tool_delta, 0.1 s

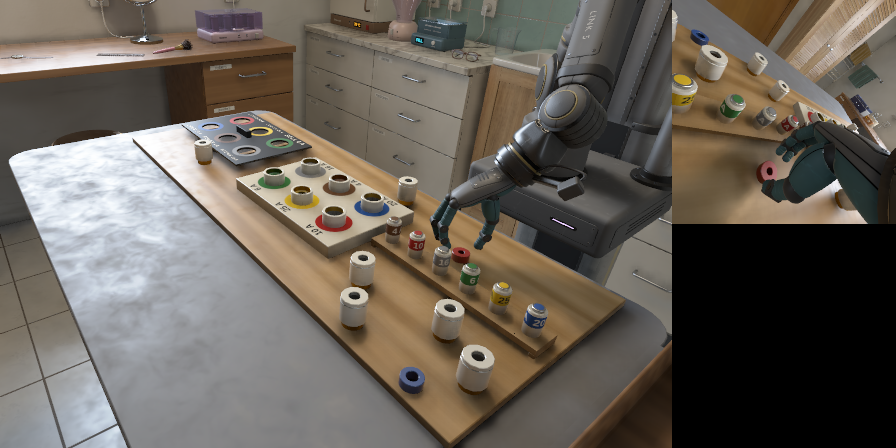R 200 366 571, 0 100 0, -100 0 7, 34, tips 12 16 105, 20 62 105, 6 63 105. Base. Camera 408, 2 52 86, 100 -4 0

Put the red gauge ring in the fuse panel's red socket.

R500500515500500500491t500505500i500496500m500496500 B500500500
